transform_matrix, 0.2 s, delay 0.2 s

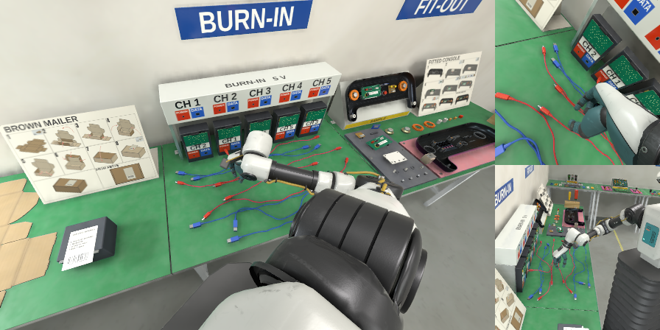R 369 -383 91, -13 8 -99, 96 -22 -15, 12, tips 15 28 124, 15 66 126, 6 44 74, -10 40 66, -21 39 59. Base. Head -49 49. Camera 52 -64 688, 42 -49 -76, -75 -66 2
matrix: 0.232 0.963 -0.135 0.369 0.972 -0.223 0.080 -0.383 0.047 -0.149 -0.988 0.091; gripper: 0.012; thumb: 0.015 0.028 0.124; index: 0.015 0.066 0.126; middle: 0.006 0.044 0.074; ring: -0.010 0.040 0.066; little: -0.021 0.039 0.059
base: 0.000 0.000 0.000
head: -0.851 0.848

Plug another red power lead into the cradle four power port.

matrix: 0.107 0.993 -0.047 0.372 0.907 -0.078 0.414 -0.311 0.407 -0.087 -0.909 0.085; index: 0.015 0.065 0.125; little: -0.021 0.038 0.059
